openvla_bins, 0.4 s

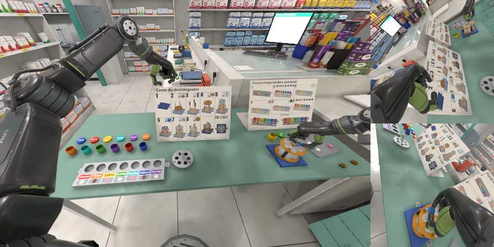R 495 93 544, -1 75 66, -74 -45 50, 7, tips 18 31 107, 18 62 108, 7 45 64, -10 42 57, -21 41 52. L -88 -170 544, 1 76 65, -87 32 -37, 16, tips 17 -25 107, 17 -69 108, 7 -44 74, -10 -41 66, -21 -39 60. Base. Camera 549, 0 -76 -65

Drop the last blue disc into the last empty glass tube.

159 136 144 128 125 125 0 128 128 128 128 128 128 128 128 128 128 128 128 128 128 128 128 128 128 128 128 128 44 128 128 128 128 128 128 128 128 128 128 128 128 128 128 128 128 128 128
